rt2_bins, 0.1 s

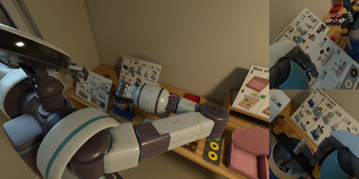R 448 54 1024, 1 0 -100, 88 47 1, 35, tips 22 32 153, 30 84 155, 6 92 156. L 341 451 1099, 0 0 -100, -91 42 0, 28, tips 21 -34 153, 30 -82 155, 5 -82 155. Base. Camera -7 -418 1775, 53 47 -70, 63 -78 -4

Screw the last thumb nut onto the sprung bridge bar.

0 130 134 128 128 128 128 188 128 128 128 128 128 128 128 127 128 128 128 128 128 128 128 194 128 128 128 128 128 128 128 128 128 128 128 128
